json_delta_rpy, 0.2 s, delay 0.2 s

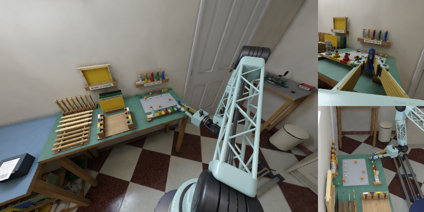R 675 -278 66, 94 35 -1, 35 -94 0, 23. Camera 59 179 710, 70 -28 -66, -37 -93 0

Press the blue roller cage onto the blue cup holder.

{"arm": {"position": {"x": 0.0, "y": -0.1, "z": 0.0}, "grip": 0.19}}
